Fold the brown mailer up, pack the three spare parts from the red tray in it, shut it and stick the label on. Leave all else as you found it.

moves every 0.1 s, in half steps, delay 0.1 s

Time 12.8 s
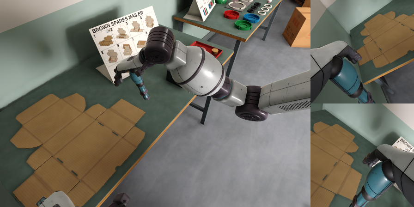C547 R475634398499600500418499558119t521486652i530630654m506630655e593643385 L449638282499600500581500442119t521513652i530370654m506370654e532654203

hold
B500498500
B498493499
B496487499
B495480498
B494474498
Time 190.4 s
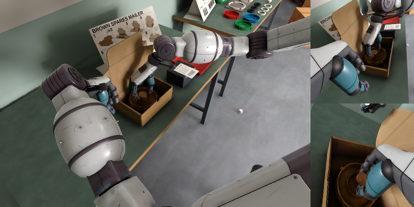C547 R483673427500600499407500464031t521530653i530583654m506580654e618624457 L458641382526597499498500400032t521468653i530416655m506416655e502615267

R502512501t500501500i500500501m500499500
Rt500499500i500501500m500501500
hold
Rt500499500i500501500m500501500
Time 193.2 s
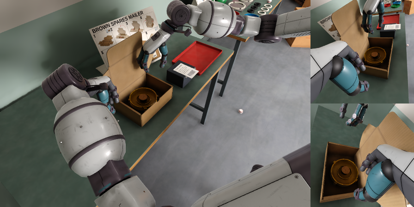C547 R498643444500600500407500464056t521520653i530596655m505596654e630612472 L458641382526597499498500400032t521468653i530416655m506416655e502615267

R505494510496506501500t500505500i500496500m500497500 L496494501501494496500
R514486523484520503500t500508500i500492500m500493500 L489486501503484490500
R520478536478530503500t500511500i500490500m500490500 L482480498506474487500
R523476539475532505500t500504500i500494500m500495500 L479478500507470485500
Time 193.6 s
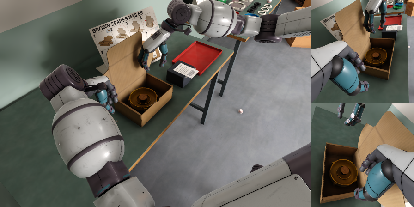C547 R498641445499600496405498469049t521524653i530592655m505593654e632613472 L457639382529596502503501400032t521468653i530416655m506416655e502615267

R521474540475532505500t500503500i500495500m500495500 L481478500507470485500
R521476538473532504500m500499500 L480478502507470485500
R521478540474534502500t501511498i500492498m500496499 L479480502507470485500
R519478540476532503500t500502500i500499500m500498500 L478478503507470485500
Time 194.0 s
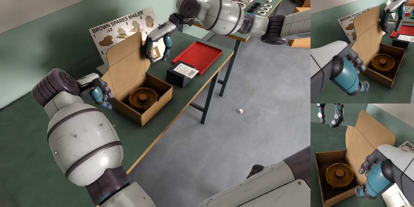C547 R502636453494598479401492492036t521529653i530585655m505586654e641614473 L454635383537592513524504403032t521468653i530416655m506416655e504616265

R517476539475532505500t500506499i500497499m500497500 L480478504505470485500
R517476539475532505500t500497501i500504501m500500501 L479478506507470485500
R515476538475532505500 L479478508507470485500
R513478538476532503500 L478478510507470485500
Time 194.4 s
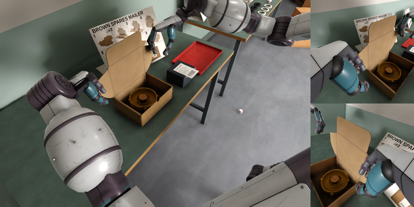C547 R505631460485592464402490516027t522535653i530581654m505584654e649616473 L449630384543587525544505410032t521468653i530416655m506416655e505617263

R511478537476534503500t500498500i500501500 L479480514507470485500
R509478538476534503500 L476480515507470485500
R504478539475532505500 L476480522507470485500
R498478539475532505500 L474478528507470485500
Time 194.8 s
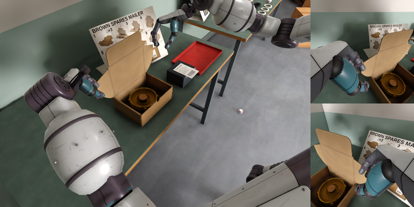C547 R507626467474585454408493540032t522532653i530584655m505584655e655618472 L445625387545581539562503422032t521468653i530416655m506416655e506619264

R480480538475532505500 L471480543507472485500
R454482538478528503500 L466484560504476487500
R448486530485522501500 L472490560502484492500
R468494515 L483496534
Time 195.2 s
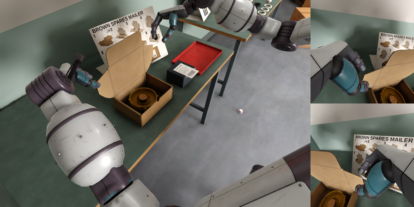C547 R503621475461575447419500559032t522532653i530584655m505584655e653620470 L439621396545574551576499435032t521468653i530416655m506416655e505620270

R491500503498504499500 L497500510
hold
hold
hold
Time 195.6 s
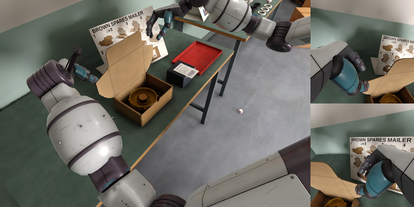C547 R499620477458573446422502563032t522532653i530584655m505584655e649620469 L437620400544573552578498437032t521468653i530416655m506416655e504620274

hold
R497504501 L496504501
R498502499
L498502499
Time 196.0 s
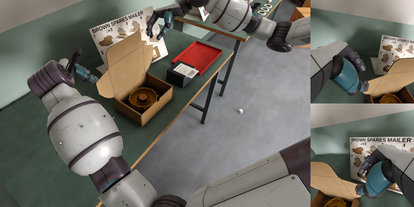C547 R499621477458573446422502563032t522532653i530584655m505584655e649621469 L437620400543573552578499437032t521468653i530416655m506416655e504620274

L500500500
hold
hold
R490516491 L509516511
R481532479 L518532523501500498500
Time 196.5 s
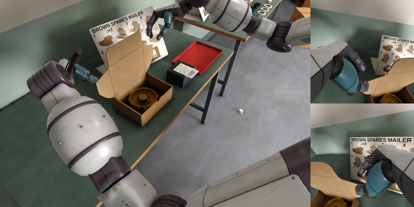C547 R498621477458573446422502563032t522532653i530584655m505584655e649621469 L437620400543573552578499437032t521468653i530416655m506416655e504620274

R476542471 L524544531
R474538475500500500500 L521540532
R475536473 L522536530498500499500
R477538474 L522538528
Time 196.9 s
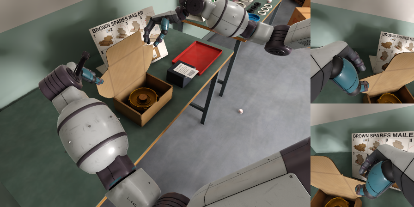C547 R494627472458573446422502562032t522532653i530584655m505584655e646624466 L441627405544573552578498437032t521468653i530416655m506416655e507624277

R487524483 L515524518
hold
hold
Rt500502500i500498500m500497500 Li500502500m500503500
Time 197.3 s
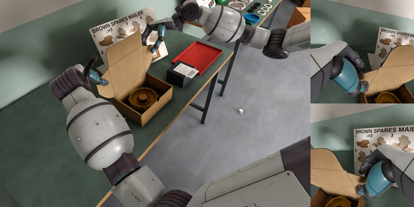C547 R491632468459573446422502562032t522532653i530584655m505584655e644626463 L444632409545573552578497437032t521468653i530416655m506416655e508626279

Rt500505500i500495500m500494500 Lt500497501i500506500m500506500
hold
Rt500504500i500495500m500494500 Lt500496501i500506500m500506500
Rt500504500i500495500m500494500 Lt500494500i500506500m500506500
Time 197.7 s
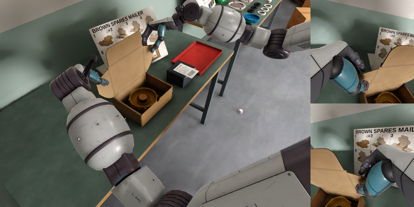C547 R491632468459573446422502562024t522535653i530580655m505579655e644626463 L444632409544573552578497437025t521466654i530420655m506420655e508626279

Rt500504500i500495500m500494500 L500500500t500494500i500506500m500506500
Rt500504500i500495500m500494499 Lt500493499i500506499m500506499
Rt500504500i500495500m500494499 Lt500494500i500506500m500506500
Rt499504500i500495500m500494500 Lt500494500i500505500m500506500
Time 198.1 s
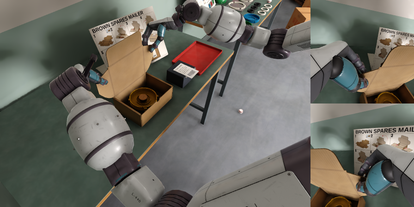C547 R491632468459573446422502562013t522540653i530575655m505572655e644626463 L444632409544573552578497437012t521460654i530427655m506427655e508626279

Rt499504500i500494500m500495500 Lt500495500i500505500m500505500
Rt500504500i500494500m500496500 Lt500494500i500505500m500505500
Rt500505500i500494500 Lt500498499i500501499m500501499
Rt500502500m500499500 Lt501488496i500507497m501504498
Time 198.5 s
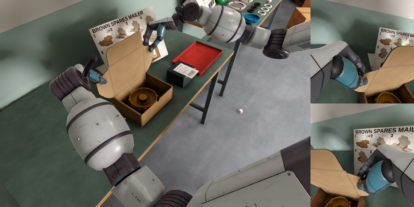C547 R491632468459573446422502562003t521544653i530568655m505566655e644626463 L444632409544573552578497437001t521454654i530433655m505433655e508626279

Rt501510497i500494497m501496498 Lt502478491i500513494m501507496
Rt502520492i499488494m501492496 Lt503471488i499518492m501510495
Rt503528488i499483491m501490494
Lm501511494
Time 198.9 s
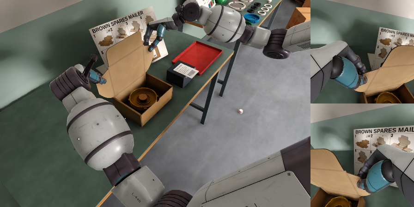C547 R491632468459573446422502562000t521547653i530565654m506566654e644626463 L444633409544573552578497437000t522452653i530434654m506434655e509626279

Ri499482492m501489495 Lm501510495
R502500501498502499500 L501500498500496500500
R506500496497514501500 L506502496503486499500
R511502491496526505500 L511502491507474498500
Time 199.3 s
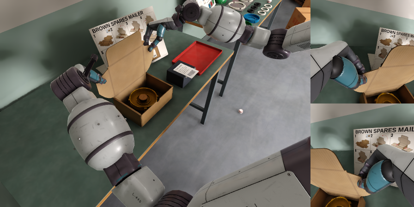C547 R491632468458573446423503563000t521548653i528565654m506565654e644626463 L444632409544573553579497439000t521452653i528434654m507434654e509626279

R515502486496532507500 L517502487509468497500
R516502484495534509500 L517502487509466497500
R513502485495534509500 L516502490510466495500
R511502485493534508500 L515502492510466495500
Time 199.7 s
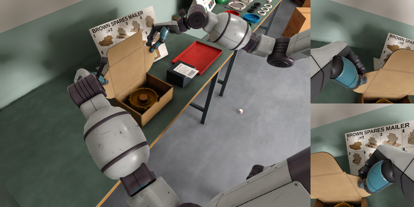C547 R494632466443569455438501579000t521547653i528564654m506565654e649633457 L446632407532569565590499457000t521452653i528435654m507434654e516632273

R509502484495534509500e507546439 L519502493509468497500
R508502482495534509500 L520504496509466499500
R507502479496534511500 L522504497511466499500
R507502479496534511500 L521504498511466497500t506473489m500512494
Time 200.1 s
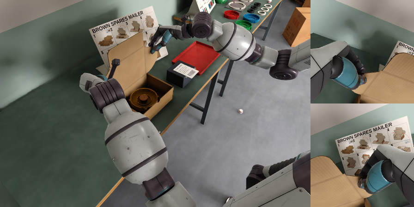C547 R495632464430564467458501591000t520547652i528564654m506566655e651642445 L448632406517564575598500479000t520451653i528435654m507432655e527640272

R505504478496534511500 L523504501511466497500
R503502478496534511500 L522504503511466499500
R501504477497534510500e473540401 L522504503511466499500
R499502477499536510500e475530421 L523504507511466499500
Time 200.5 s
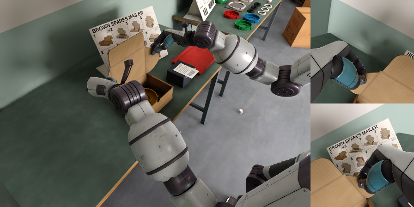C547 R497632462420558483479500598000t520548652i528564654m506566655e649652428 L451633405499558581600501501000t520451653i528435654m506433654e543650279

R497502476499536510500e478520443 L522504509510466501500
R495502477499534510500e480514458 L522504509510466501500e584532560
R497502478499534510500e477508465 L522504509510466501500e567520547
R495500477501532511500t506526490i501484493m500487494e478506472 L520502509510468501500e552514535
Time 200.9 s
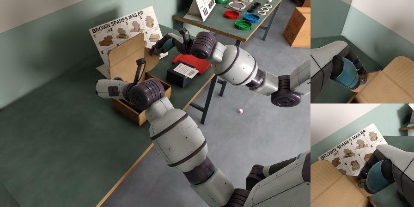C547 R497632459415553503503500600000t520548652i528564654m506566655e645656416 L454633405479553582597501524000t520451653i528435654m506433654e559658290

R495500484500520506500e483504482 L513502506506478500500e532508525
R494500492e490502491 L506502506
Re495500496
hold
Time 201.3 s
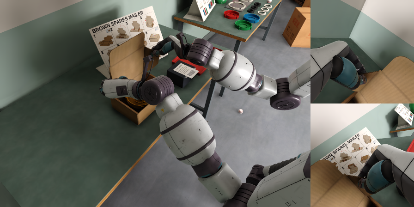C547 R497632458415550513515500599000t520547653i528564654m505566655e642657412 L456633406468550580593500537000t520451653i528435654m506433654e566660295

hold
R499498497499500502500
R495498488t506523491i502486494m502490495e500498506 L511500506502500501500t506477491i501515494m500510496e501500492
R493502470501500504500t505520493i502488495m501491496e503498505 L527502515503500503500t506479492i502513495e498500480
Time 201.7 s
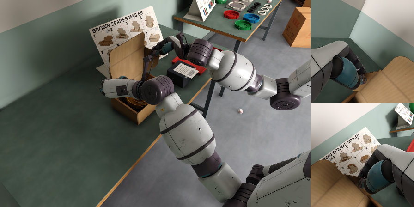C547 R497632457415550513515500599000t520547653i528564654m505566655e642657412 L456633406468551580593500537000t520451653i528435654m506433654e566660295

R486502458503500505500t505518494i501489496m501491496e498502493 L537504522505502504500t506481493i501512495m500509496e494498473
R480506452504498508500t503517494i499490496e495506477 L541506530506502506500t504483494i501512496m500506498e491498474
R483508455507498511500t501517494i499489496m501495498e505508470 L539510523510502509500t502483494i499512496m500504499e497498463
R501518458512498516500t499516494e533512469 L542518507513504512500t499484494i500514495m500503499e509498444
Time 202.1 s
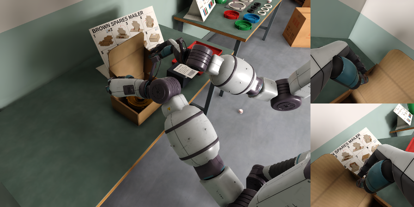C547 R495633452413547516517498599000t525546653i530570656m505565654e642658411 L461633409465547581592503538000t526452653i530430656m505435654e565659291

R513522458513494519500i499485494 L544526495514506515500t497484494m501506497e526502437
R519524460512492516500m501494497 L541528490514508515500e539504445
R518522464510492514500t498515495 L538526491513508512500i500518494e548506461
R517526468508494513500 L536528493512508510500t496485495e553504471
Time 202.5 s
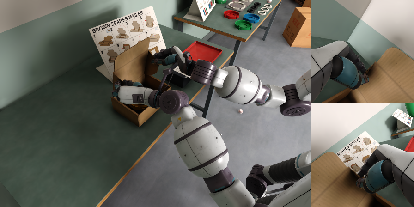C547 R500636446409537521518491598001t525547653i529571656m506566655e650660405 L467637405460536584591510539003t527452653i530426657m506432655e571660281

R515530471508492513500t498514495i500484495 L532532493510506509500e544502468
R515534473507492511500 L530536493510506509500e524498459
R514538475506494508500 L526540491508508509500i499517494e518496457
R514540475504494508500 L524540491506508506500e531498470
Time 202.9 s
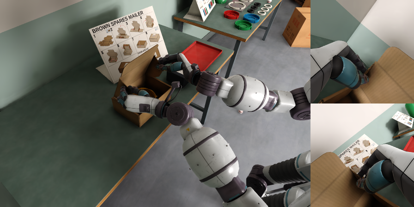C547 R505641443406528522519486597001t523547653i530571656m506566655e659661400 L472641401457528586590514540003t526453653i530426657m506433655e581661275

R512540481503494505500 L521540492504506506500e529498476
R511542485501494503500 L518542495e508496469
R509542486 L516542497e498494468
R506540487501496498500t502515495i499486495 L512540495500506500500e505496477
